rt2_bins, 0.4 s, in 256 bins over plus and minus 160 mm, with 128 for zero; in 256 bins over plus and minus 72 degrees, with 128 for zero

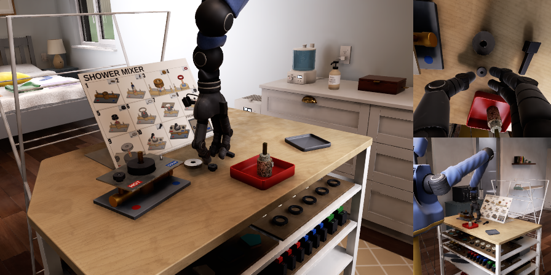R 702 -85 51, 0 -3 -100, -7 -100 3, 27, tips 0 -25 177, 15 24 178, -15 24 178. Camera 233 694 420, 50 -80 -33, -85 -52 -4

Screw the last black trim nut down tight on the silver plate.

0 128 129 126 128 128 128 211 128 128 128 128 128 128 128 128 128
